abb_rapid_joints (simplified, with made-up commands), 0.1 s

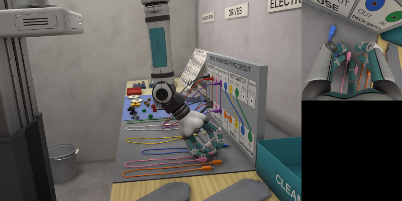R joints 14 82 96 5 -36 108, 609 -149 26, 59 -20 -79, -53 -83 -19, 37, tips 0 -26 146, 25 -8 146, 16 22 146, -15 22 146, -25 -9 147. Torso joints 946. Base. Camera 375 -941 416, 4 97 -25, 100 -6 -6
MoveAbsJ [14.0,81.5,95.9,4.6,-35.8,107.7], v10, fine, tool0;
g_MoveTo 37.1;
Set_thumb [0.0,-26.3,146.1];
Set_index [25.5,-8.1,146.2];
Set_middle [15.7,21.8,146.3];
Set_ring [-15.5,21.5,146.1];
Set_little [-25.1,-8.7,146.6];
Set_torso [946.2];
Set_base [0.0,0.0,0.0];

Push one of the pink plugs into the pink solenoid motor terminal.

MoveAbsJ [16.6,81.6,95.8,-6.0,-35.7,108.4], v500, fine, tool0;
g_MoveTo 37.4;
Set_thumb [0.0,-26.4,146.1];
Set_index [24.8,-7.9,145.8];
Set_middle [15.8,22.0,146.3];
Set_ring [-15.1,21.5,146.1];
Set_little [-25.5,-8.9,146.6];
Set_base [0.2,0.0,0.0];
